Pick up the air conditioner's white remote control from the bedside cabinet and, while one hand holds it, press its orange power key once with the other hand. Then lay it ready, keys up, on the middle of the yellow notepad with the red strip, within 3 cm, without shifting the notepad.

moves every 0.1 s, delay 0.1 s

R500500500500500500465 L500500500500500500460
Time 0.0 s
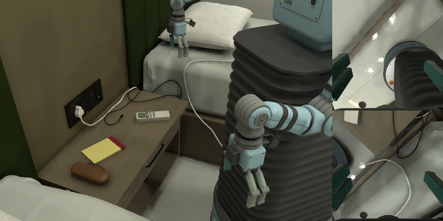C534 R513659611500600500464500593120e561569593 L546659399500600500465500594120e600619419

R496499494 L496502501502501502460
R491499485 L488505503506501504460
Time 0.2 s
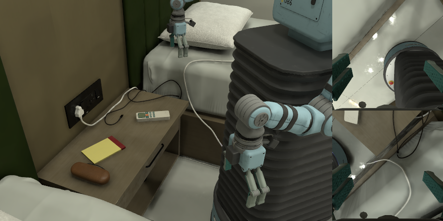C534 R513659611500600500464500593112e561569593 L546659399500600500465500594117e600619419

R485498474 L479509506509502506460
R482496465 L471512508512503509460
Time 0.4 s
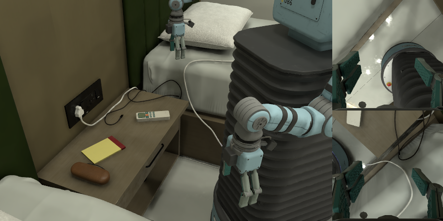C534 R511659607500600500464500593085e560569593 L542661400497600505466494594085e599619418

R482493460501503502500 L465513512514504511460
R484490457503506506500 L461513515514504512460
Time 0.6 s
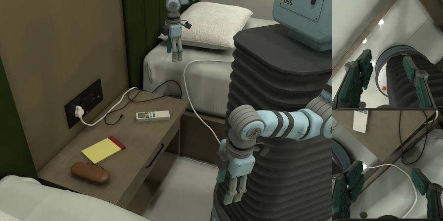C534 R507658599500600501465499594085e560572592 L536664402491599514469484594051e597618416

R487488456503508508500 L459514517514504513460
R491487457503508508500 L458514518513504513475
